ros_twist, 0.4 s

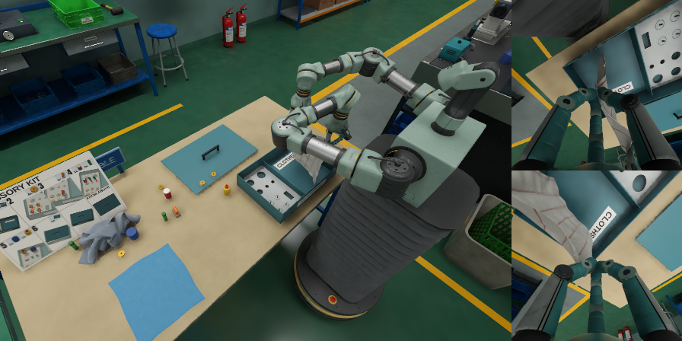R 540 10 271, 0 0 -100, 98 18 0, 0, tips 0 -9 148, 2 3 145, -7 3 148. L 347 10 271, 0 -1 -100, -4 100 -1, 0, tips 0 8 148, 5 -6 148, -5 -5 148. Base. Camera -1 855 1062, 43 -47 -77, -69 -72 5

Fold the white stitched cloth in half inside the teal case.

right_twist: {linear: {x: 0.000, y: 0.072, z: -0.040}, angular: {x: 0.00, y: 0.00, z: 0.00}}
right_gripper: {position: 0.046}
right_thumb: {thumb_x: 0.000, thumb_y: 0.000, thumb_z: 0.000}
right_index: {index_x: 0.000, index_y: 0.000, index_z: 0.000}
right_middle: {middle_x: 0.000, middle_y: 0.000, middle_z: 0.000}
left_twist: {linear: {x: 0.000, y: 0.071, z: -0.042}, angular: {x: 0.00, y: 0.00, z: 0.00}}
left_gripper: {position: 0.006}
left_thumb: {thumb_x: 0.000, thumb_y: 0.000, thumb_z: 0.000}
left_index: {index_x: 0.000, index_y: 0.000, index_z: 0.000}
left_middle: {middle_x: 0.000, middle_y: 0.000, middle_z: 0.000}
cmd_vel: {linear: {x: 0.000, y: 0.000}, angular: {z: 0.000}}
